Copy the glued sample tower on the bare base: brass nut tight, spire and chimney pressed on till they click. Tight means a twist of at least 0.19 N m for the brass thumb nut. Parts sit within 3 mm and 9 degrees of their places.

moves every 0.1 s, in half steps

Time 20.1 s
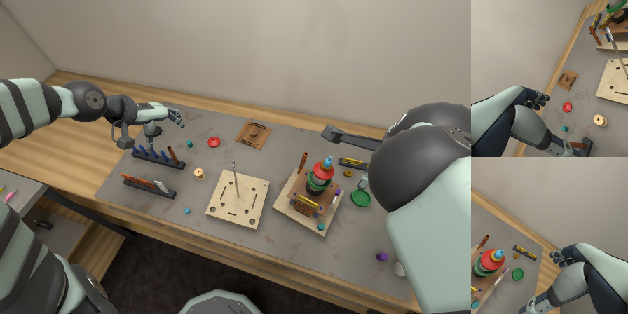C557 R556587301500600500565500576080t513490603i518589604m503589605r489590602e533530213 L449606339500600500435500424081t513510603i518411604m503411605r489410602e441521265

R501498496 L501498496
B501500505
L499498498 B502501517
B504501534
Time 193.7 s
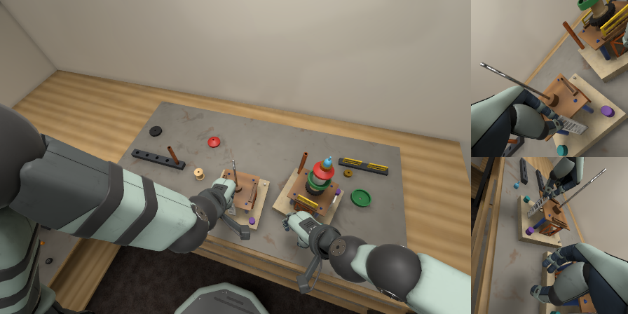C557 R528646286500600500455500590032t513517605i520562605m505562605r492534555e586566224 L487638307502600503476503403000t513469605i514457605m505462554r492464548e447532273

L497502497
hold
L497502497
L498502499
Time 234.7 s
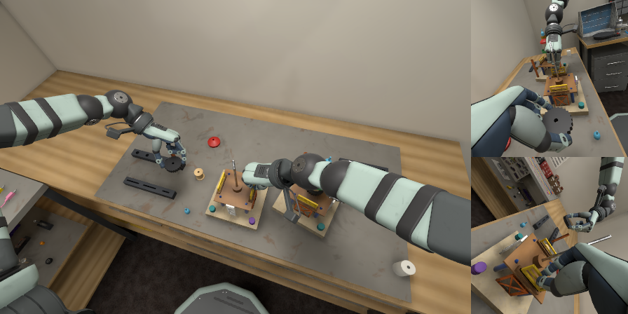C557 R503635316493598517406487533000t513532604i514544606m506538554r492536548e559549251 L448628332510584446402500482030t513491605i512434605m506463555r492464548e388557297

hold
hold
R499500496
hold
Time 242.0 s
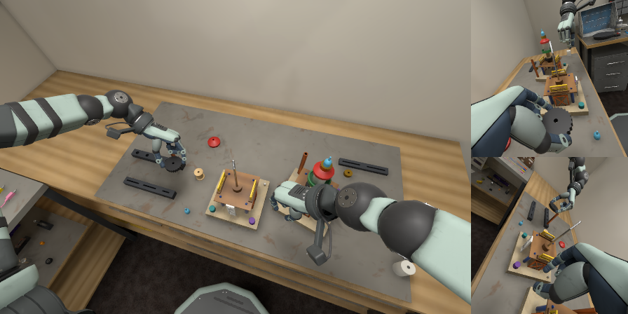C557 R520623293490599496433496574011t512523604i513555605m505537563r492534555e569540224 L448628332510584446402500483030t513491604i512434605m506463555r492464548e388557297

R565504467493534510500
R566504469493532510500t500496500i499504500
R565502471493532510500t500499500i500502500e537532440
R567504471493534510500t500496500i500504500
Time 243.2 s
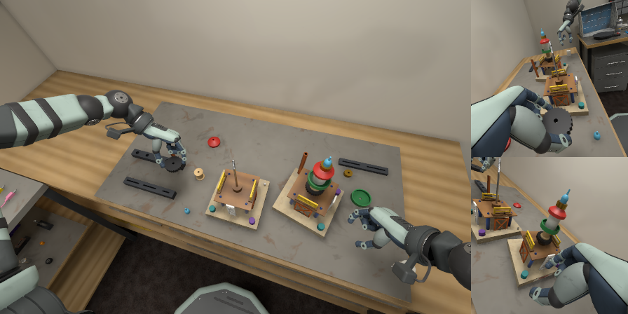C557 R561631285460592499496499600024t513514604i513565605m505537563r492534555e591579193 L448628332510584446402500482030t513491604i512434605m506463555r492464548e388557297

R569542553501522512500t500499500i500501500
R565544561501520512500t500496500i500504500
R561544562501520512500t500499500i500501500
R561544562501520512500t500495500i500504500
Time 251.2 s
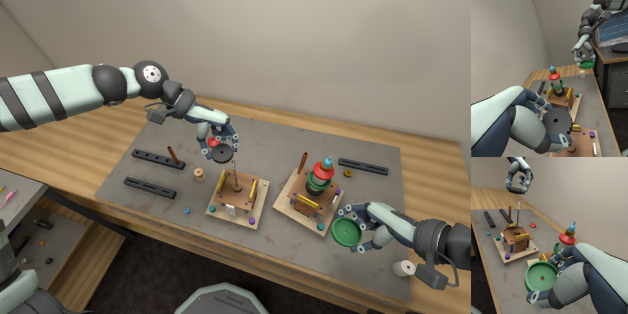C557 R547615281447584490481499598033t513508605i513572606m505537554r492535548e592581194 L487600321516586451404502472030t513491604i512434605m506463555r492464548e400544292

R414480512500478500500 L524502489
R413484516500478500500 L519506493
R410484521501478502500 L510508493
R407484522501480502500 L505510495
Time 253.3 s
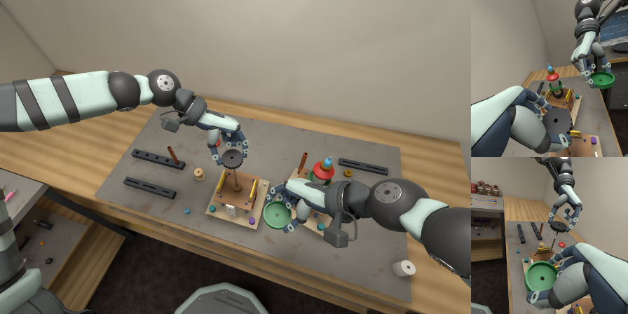C557 R515609288451584476455500589033t513508605i513572606m505537554r492535548e585560216 L492604320517585451404503472030t513491604i512434605m506463555r492464548e404545294

L501506504
L498506501
hold
hold
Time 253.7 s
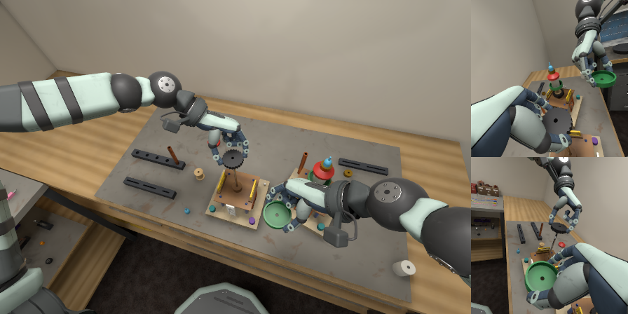C557 R515609288451584476455500589033t513508605i513572606m505537554r492535548e585560216 L492605320518585450404504472030t513491604i512434605m506463555r492464548e404546295

hold
hold
hold
L499498496
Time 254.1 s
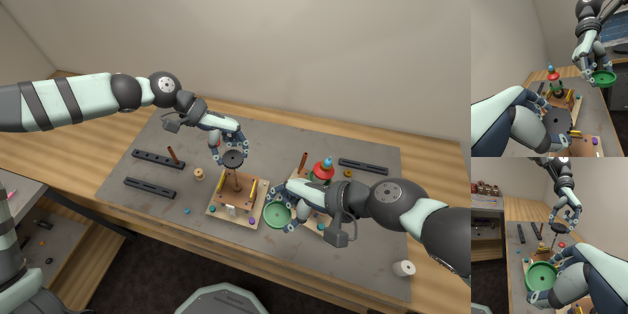C557 R515609288451584476455500589033t513508605i513572606m505537554r492535548e585560216 L492605320518585450404504472030t513491604i512434605m506463555r492464548e404546295

L499500496
L499502496
L499506496
L499506498
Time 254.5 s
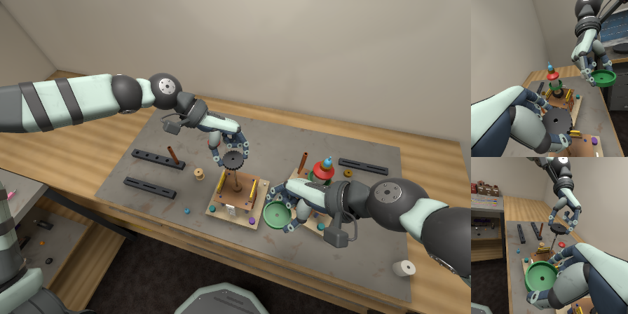C557 R515609288451584476455500589033t513508605i513572606m505537554r492535548e585560216 L492606320518585450404504472030t513491604i512434605m506463555r492464548e404546295

L498508499
L498508499
L498508499
L499506498
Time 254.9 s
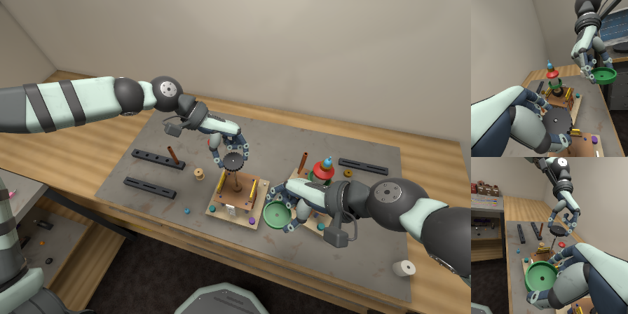C557 R515609288451584476455500589033t513508605i513572606m505537554r492535548e585560216 L492608320518585450404504472030t513491604i512434605m506463555r492464548e404547296

L499504498
hold
L498500499
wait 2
L498504499
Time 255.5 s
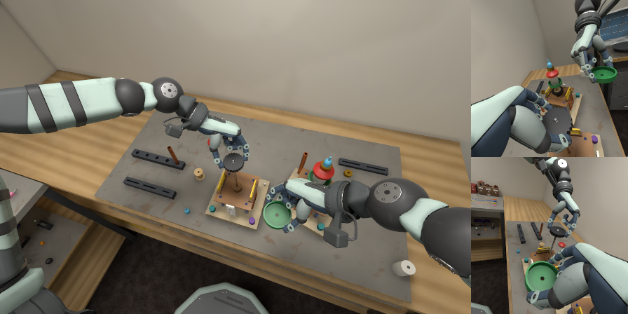C557 R515609288451584476455500589033t513508605i513572606m505537554r492535548e585560216 L492608320518585450404504472030t513491604i512434605m506463555r492464548e405547296

L499508498
L499514496
L499518496
L497526497
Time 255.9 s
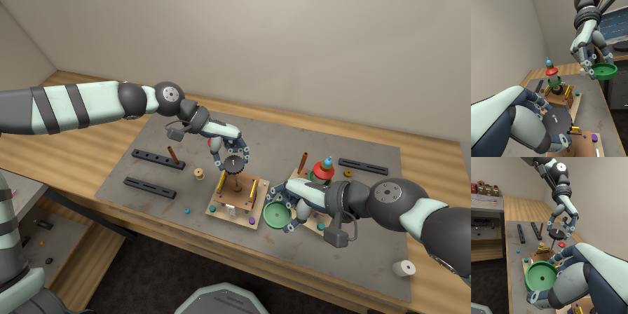C557 R515609288451584476455500589033t513508605i513572606m505537554r492535548e585560216 L492611320518585450404504472030t513491604i512434605m506463555r492464548e405548297

L498530499
L498534499
L498536499
L499536498
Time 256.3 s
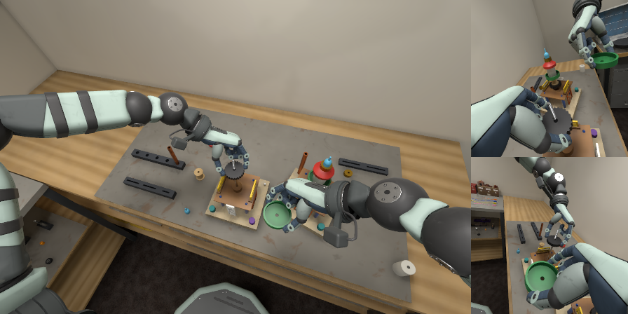C557 R515609288451584476455500589033t513508605i513572606m505537554r492535548e585560216 L492619320518585450404504472030t513491604i512434605m506463555r492464548e406550299

L499534498
L499534498
L498534499
L498534499
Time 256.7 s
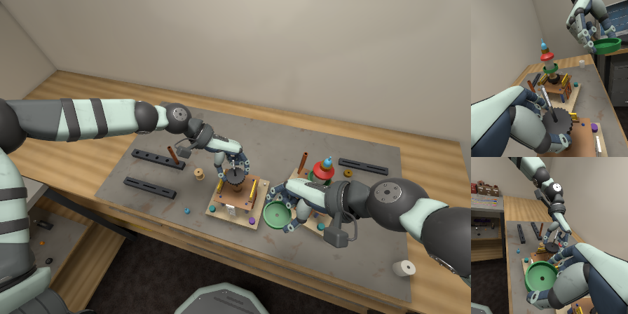C557 R515609288451584476455500589033t513508605i513572606m505537554r492535548e585560216 L492626320518585450404504472030t513491604i512434605m506463555r492464548e408553301

L496536499
L496534499
L495530497
L498522499
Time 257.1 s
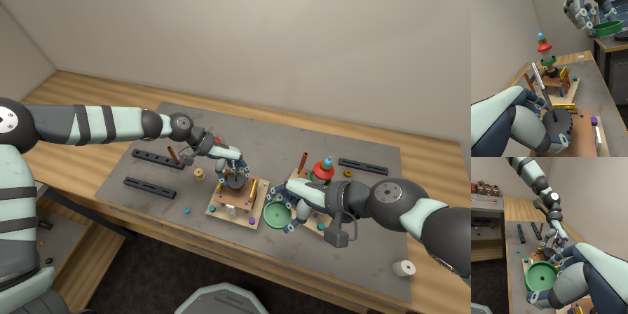C557 R515609288451584476455500589033t513508605i513572606m505537554r492535548e585560216 L492633320518585450404504472030t513491604i512434605m506463555r492464548e409557303

L499518498
L499514498
L499508498
hold
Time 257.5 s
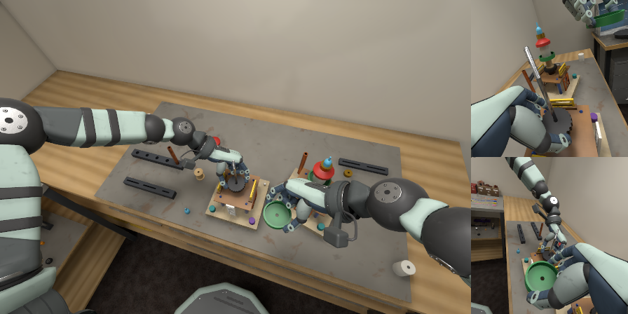C557 R515609288451584476455500589033t513508605i513572606m505537554r492535548e585560216 L492637320518585450404504472030t513491604i512434605m506463555r492464548e410558304

L498500499
hold
hold
L499502498
L499506498
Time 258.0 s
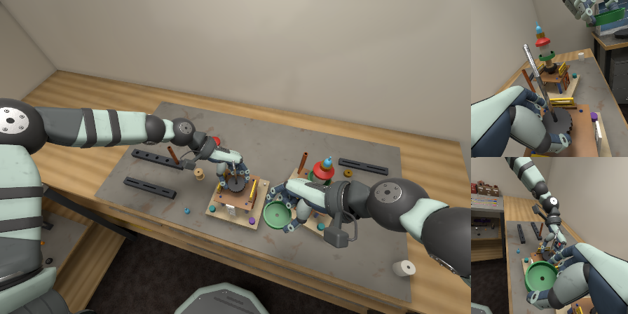C557 R515609288451584476455500589033t513508605i513572606m505537554r492535548e585560216 L492637320518585450404504472030t513491604i512434605m506463555r492464548e410559304

L499508498
L499506498
hold
L497502497t500494500i501506499
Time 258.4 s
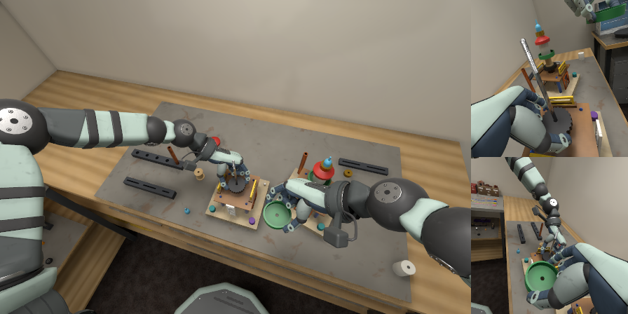C557 R515609288451584476455500589033t513508605i513572606m505537554r492535548e585560216 L492638320518585450404504472030t513491604i512434605m506463555r492464548e410559305

Lt500498500i500502500
Lt500501500i500499500
hold
Lt500501500i500499500
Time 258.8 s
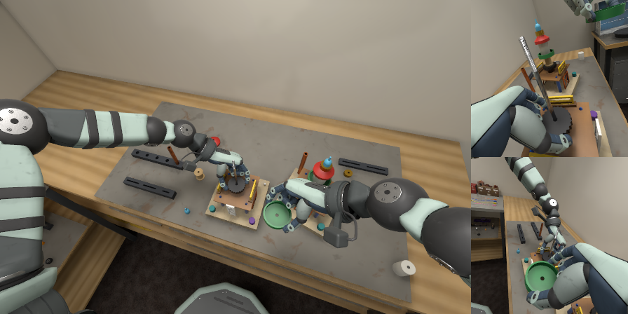C557 R515609288451584476455500589033t513508605i513572606m505537554r492535548e585560216 L492639320518585450404504472032t513492604i512432605m506463555r492464548e410559305

Lt500501500i500499500
Lt500503500i500497500
Lt500503500i500497500
Lt500502500i500497500m500500502r500501502
Lt499500500m500500504r500501504
Lt500499500m500500505r500502505
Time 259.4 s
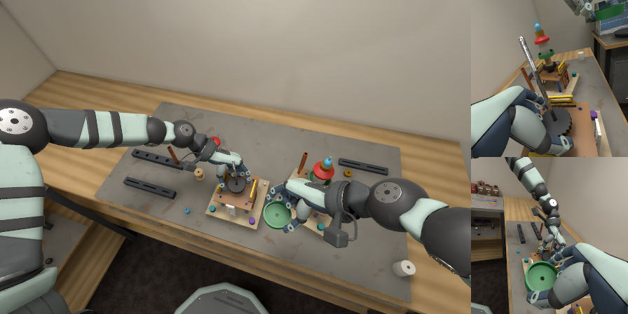C557 R515609288451584476455500589033t513508605i513572606m505537554r492535548e585560216 L492639320518585450404504472037t513495604i512428605m506463556r492465550e410559305

Lm500500505r500501505
Li501500500
Lm500500502r500500502
Lm500500501
L499498498i500499500m500500501r500500501
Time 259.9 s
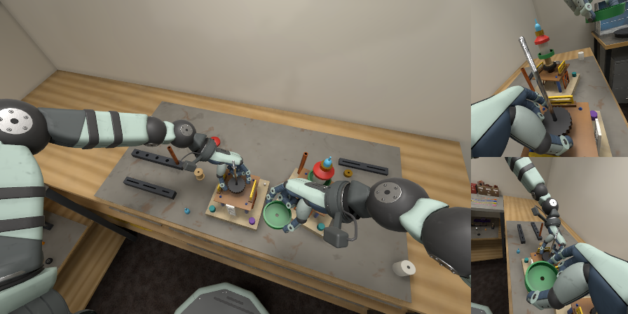C557 R515609288451584476455500589033t513508605i513572606m505537554r492535548e585560216 L492639320518585450404504472036t513494604i513428605m506463562r492466555e410559305

L500492500
L500486500t500501500
L499478502i500499500
L496474507
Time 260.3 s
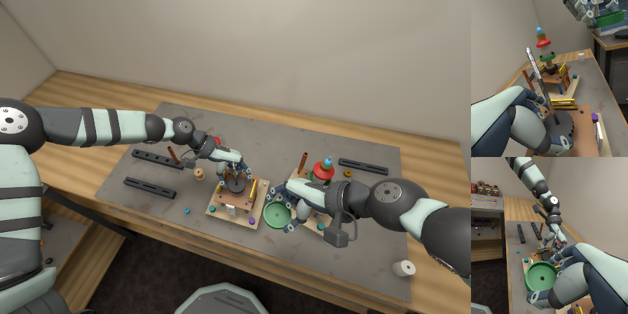C557 R515609288451584476455500589033t513508605i513572606m505537554r492535548e585560216 L492636321518585450404504472037t513495604i513427605m506463562r492466555e410558304

L489472520
L484474532
L478478541
L475484544500498500500
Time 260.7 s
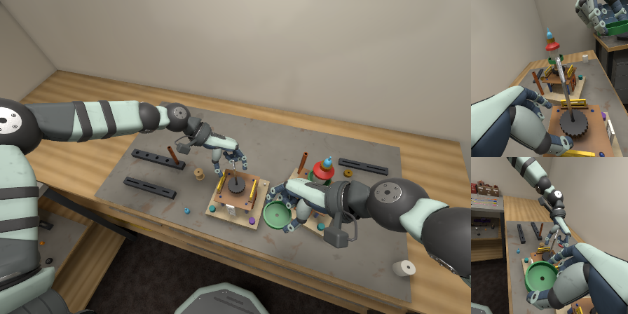C557 R515609288451584476455500589033t513508605i513572606m505537554r492535548e585560216 L489631328518585450404504472037t513495604i513427605m506463562r492466555e408558304

L472490539500492500500
L471496531500486500500t500499501i500501500
R497498497 L472500518500476500500
L473502508500466500500t500499500
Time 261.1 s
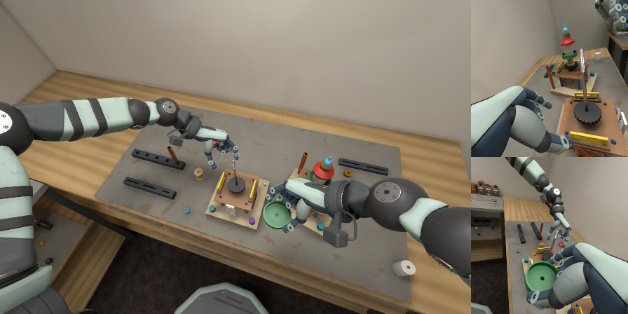C557 R515609288451584476455500589033t513508605i513572606m505537554r492535548e585560216 L483630334524585453409504459036t513494605i513427605m506463562r492466555e404558303

L474504503500462500500
L474508503498462501500i500501500e459494487
L473510501498464501500t500499500i500502500
L473510501500464500500t500494500i500507500m500500498r500500499
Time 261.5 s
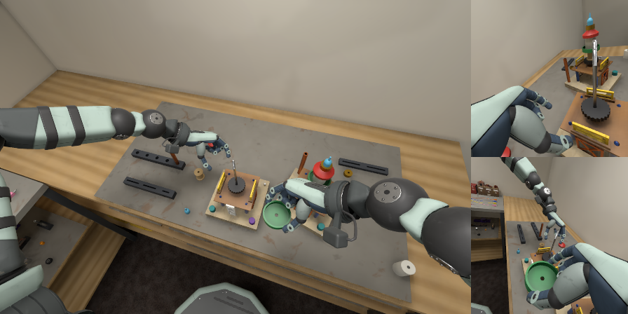C557 R515609288451584476455500589033t513508605i513572606m505537554r492535548e585559217 L478632335536584460423503436035t513493604i513429605m506463562r492466555e395556300

L473510501500462500500t500498500i500502500m499500500r499500500
L475510499498462501500m500500501r500500501
L475512499498464501500i500498500r500500501
L473512501500464500500
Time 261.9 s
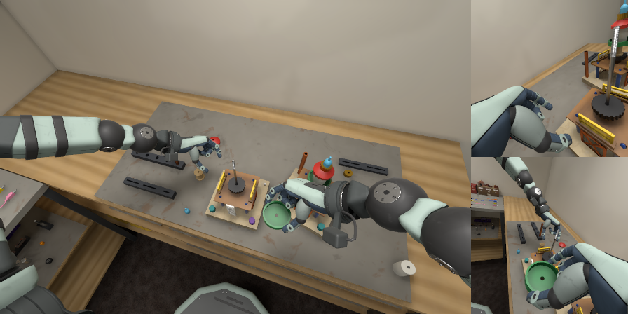C557 R515609288451584476455500589033t513508605i513572606m505537554r492535548e585560217 L473635336545584471443502418032t513491604i513431605m505463563r492466556e389555297

L472512504500462500500
L473510501500462500500t500499500i500501500
L473510499499464502500
L471512500498464501500t500498500
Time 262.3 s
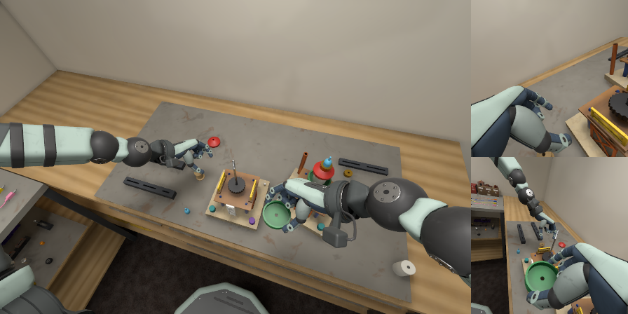C557 R515609288451584476455500589033t513508605i513572606m505537554r492535548e585560217 L468637337551584483467501405031t513491604i513431605m506463563r492466556e386554294

L473512501500462500500t500499500
L477514500500462500500t500499500i500501500
L479514500498462501500t500496500i500505500m500500499r500500499
L482516501498466501500t500499500i500501500r500500499
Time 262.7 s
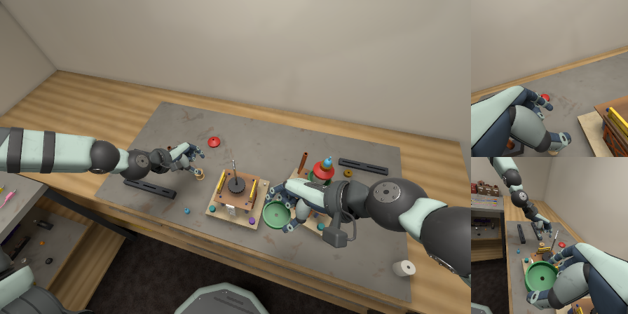C557 R515609288451584476455500589033t513508605i513572606m505537554r492535548e585560217 L463640338554584497494500400027t513489604i513434605m506463562r492466555e387553294

Rt502507500i499493500m500501500 L479526506501476502500r500500499
L476540509501488502500r500500501
L479548512m500500501r500500501
L482552511500498500500
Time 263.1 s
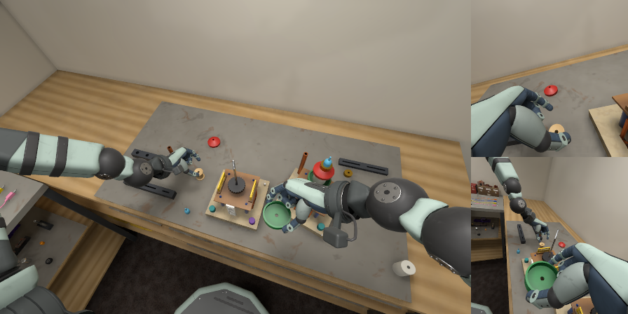C557 R515609288451584476455500589034t514508605i512572606m505538554r492535548e585560217 L459649341554584502503500400028t513489604i513433605m506463562r492466556e388557297

L490548507
Rt499507500i501493500 L492544502
L496536499
L495532497
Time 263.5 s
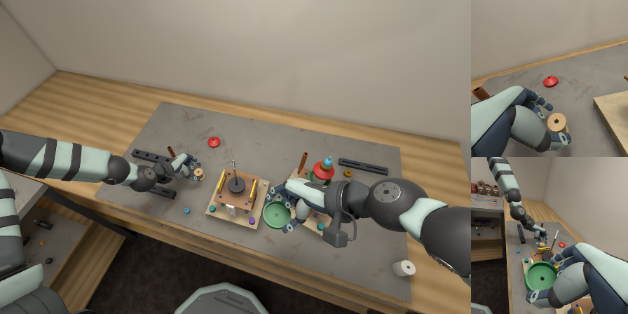C557 R515609288451584476455500589034t514508605i512572606m505538554r492535548e585560217 L457658342553584502503500400028t513489604i513433605m506463563r492466556e389564301

L497524497
L498516499
hold
Rt499507499
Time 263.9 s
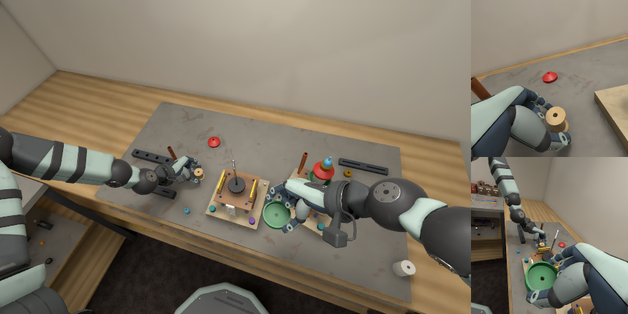C557 R515609288451584476455500589034t513508605i512572606m505538554r492535548e585560217 L457661342553584502503501400028t513489604i513433605m506463563r492466556e389567302

hold
hold
L499500496
L501502496
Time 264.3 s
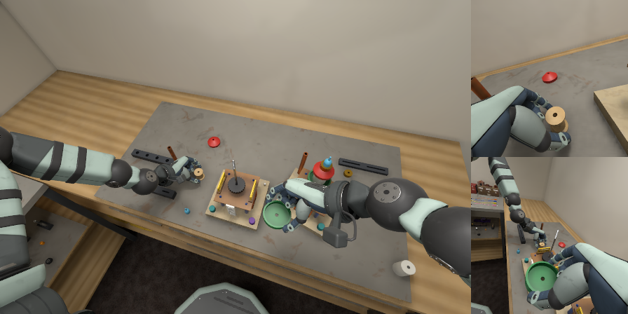C557 R515609288451584476455500589034t512508604i512572606m505538554r492535548e585560217 L457661341554584502503501400028t513489604i513433605m506463563r492466556e389567302

hold
L501502498
L501500498
hold
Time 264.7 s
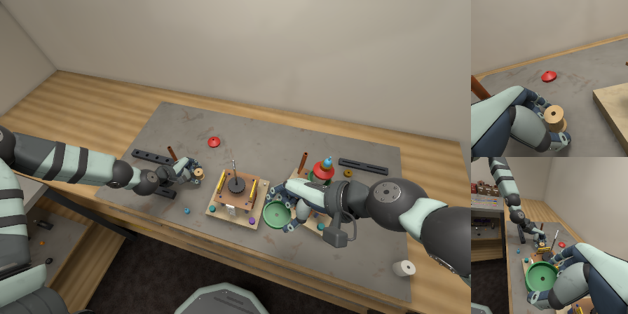C557 R515609288451584476455500589034t512508604i512572606m505538554r492535548e585560217 L457662341554584502503500400028t513489604i513433605m506463563r492466556e389567303

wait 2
Lt500496500i500504500
Lt500495500i500505500
Li500505500
Lt500496500i500505500
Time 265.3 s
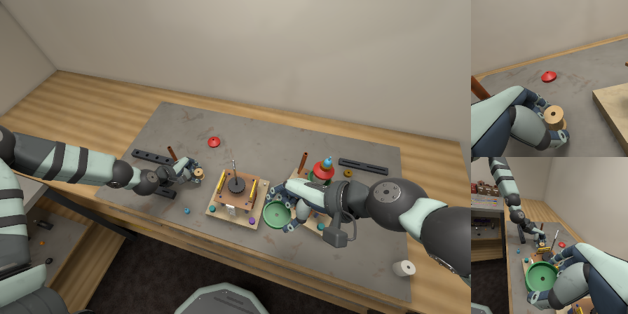C557 R515609288451584476455500589034t512508604i512572606m505538554r492535548e585560217 L457662341554584502503501400022t513485604i513437605m506463563r492466556e390567303

Lt500496500i500505500
Lt500496500i500505500
Lt500496500i500505500
Lt500496500i500505500
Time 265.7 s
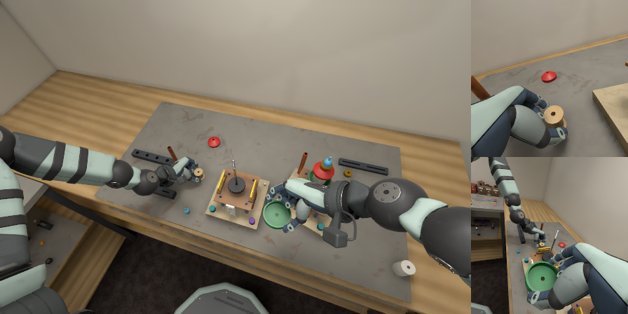C557 R515609288451584476455500589034t512508604i512572606m505538554r492535548e585560217 L457662341554584502503501400015t513480604i513443606m506463563r492466556e390567303

Lt500496500i500505500
Lt499496500i500506500
Lt499496500i500506500
Lt500497499i501504498m500500499r500500499
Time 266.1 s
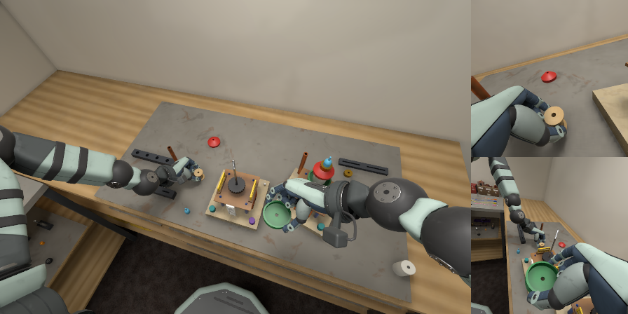C557 R515609288451584476455500589034t512508604i512572606m505538554r492535548e585560217 L457661341554584502503501400010t513478605i513447606m506463563r492466556e390567303

Lt501493498i501507497m500500497r500500498
Lr500500497
Lt501491498i501507498m500500497
Lm500500497r500500498
Lr500500498
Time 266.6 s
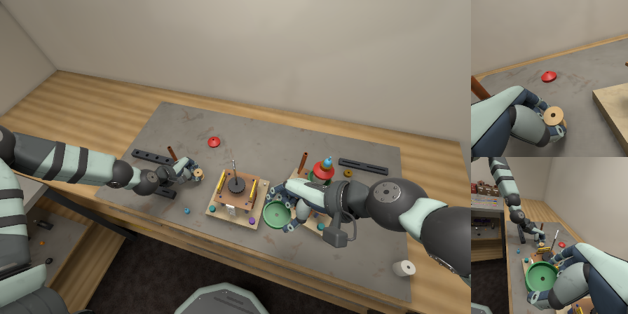C557 R515609288451584476455500589034t512508604i512572606m505538554r492535548e585560217 L457662341554584502503501400010t513477604i513448605m506463558r492466552e390567303

hold
Li501508498m500500497r500500498
L499496498
L499492498
Rt499507500i502492500 L499486496t501493498m500500498r500499498
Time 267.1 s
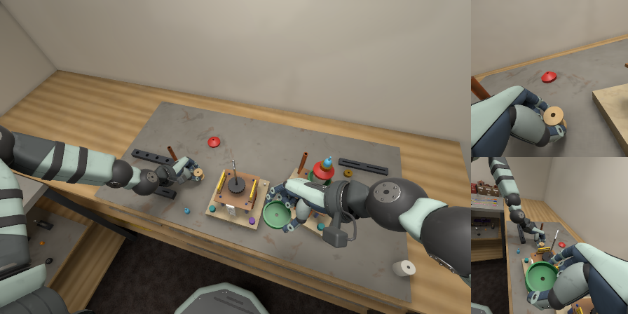C557 R515609288451584476455500589034t512508604i512572606m505538554r492535548e585560217 L457661341554584502503501400010t513477604i513448605m506463555r492466550e389566302

L499482496
L501476498e493490491
L503472497
L505460496
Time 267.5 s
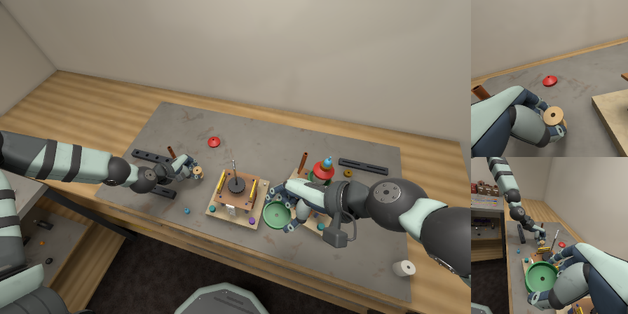C557 R515609288451584476455500589034t511508605i514571606m505538554r492535548e585560217 L458657341554584502503501400010t513478604i513448605m506463554r492465549e388564300

L510442493
L513432488
Rt501507500i499493500 L514432484
L514436484500504500500
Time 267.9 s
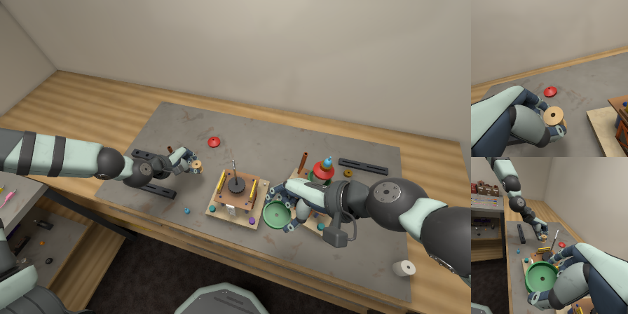C557 R515609288451584476455500589034t511508605i514571606m505538554r492535548e585560217 L460644339554584502503501400010t513478604i513448605m506463554r492465549e388554295

L515440485500508500500
Rt502507499 L515446485500516500500
L515450487500526500500
L514454490500534500500
